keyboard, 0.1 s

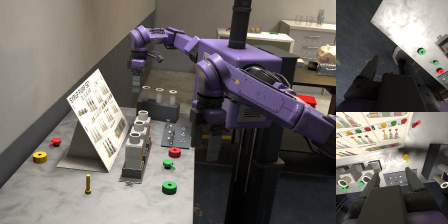R -91 483 1571, -1 100 -1, 7 1 100, 74. L 130 443 931, 0 100 0, -44 0 90, 74. Base. Camera 705, 3 35 94, 100 -8 0

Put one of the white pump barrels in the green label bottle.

R> d3 f3 w28
